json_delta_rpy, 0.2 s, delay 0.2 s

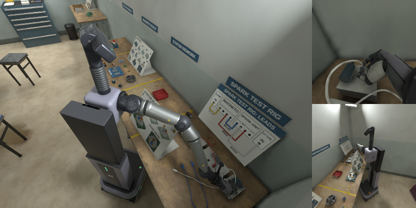R -72 -802 79, 47 -69 -55, -81 -58 3, 0, tips 15 30 90, 16 47 91, 5 37 62, -8 34 55. Base. Camera -432 -428 986, 66 19 -73, 30 -95 3

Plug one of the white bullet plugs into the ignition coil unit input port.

{"arm": {"position": {"x": 0.6, "y": -0.7, "z": -5.1}}}
